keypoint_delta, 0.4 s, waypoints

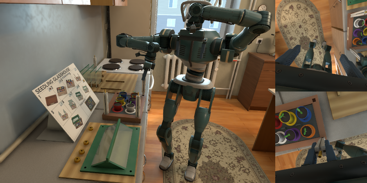R 49 429 1131, -25 97 3, 14 0 99, 21. L 267 218 921, 0 100 0, -87 0 49, 110. Base. Camera 596, 1 42 91, 100 -2 0

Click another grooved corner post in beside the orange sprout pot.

R498509499503501522497501480 L500500500 B500500500
